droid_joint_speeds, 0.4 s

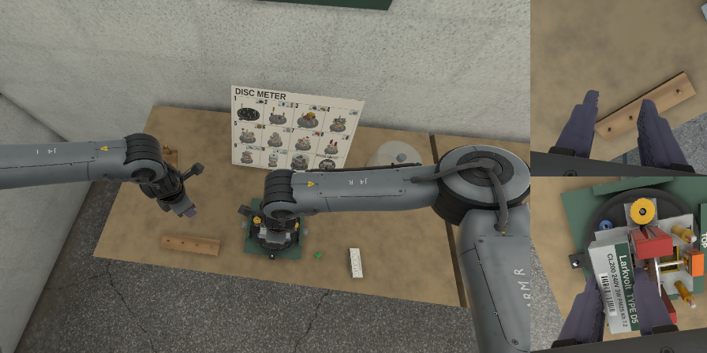R joints 85 9 -113 103 -67 -11 -87, 359 -5 128, 0 1 -100, 100 0 0, 31. L joints 95 49 -123 114 -61 -9 -73, 395 265 146, 0 0 -100, -71 -71 0, 40. Torso joints 546. Base. Head 7 66. Camera 219 7 836, 40 5 -91, 12 -99 0

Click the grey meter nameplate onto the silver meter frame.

[-0.06, -0.02, -0.04, -0.06, 0.05, -0.04, -0.04, 0.77, 0.01, 0.01, 0.00, 0.01, -0.01, 0.00, 0.00, 0.57, -0.002, 0.000, 0.000, 0.000, 0.00, 0.00]
